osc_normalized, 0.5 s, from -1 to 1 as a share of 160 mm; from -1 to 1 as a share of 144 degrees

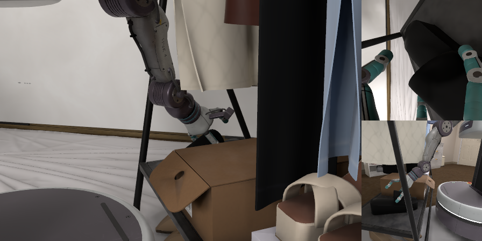R 537 201 102, 71 30 -64, -65 -9 -76, 100, tips 0 -50 124, 53 30 126, -52 30 127. Camera 41 -628 407, 42 87 -26, 90 -44 -4

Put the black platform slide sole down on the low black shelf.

[-0.382, -0.001, 0.202, -0.002, 0.000, 0.019, -0.99, 0.000, -0.024, 0.000, 0.020, 0.011, -0.008, -0.022, 0.010, -0.010]
